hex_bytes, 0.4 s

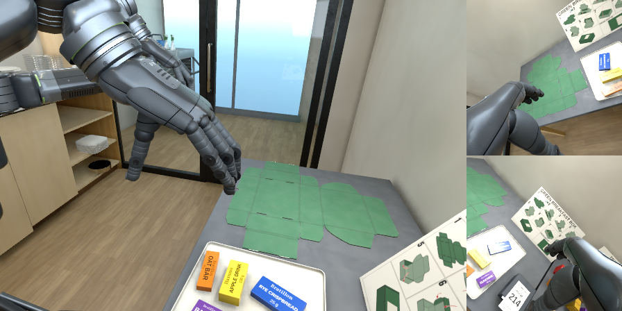R -56 163 281, 0 100 0, 100 0 2, 96, tips 15 -12 123, 21 106 124, 4 106 125, -13 107 122, -28 104 102. L -166 160 674, 0 100 0, -100 0 -2, 96, tips 15 12 123, 21 -106 124, 4 -106 125, -13 -107 122, -28 -104 102. Base. Camera 557, 2 43 90, 100 -5 0

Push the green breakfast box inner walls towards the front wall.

8068017FF8008008000008008008008008008008008008008008008008008008008007F8801800800800000800800800800800800800800800800800800800800800976CC36EC
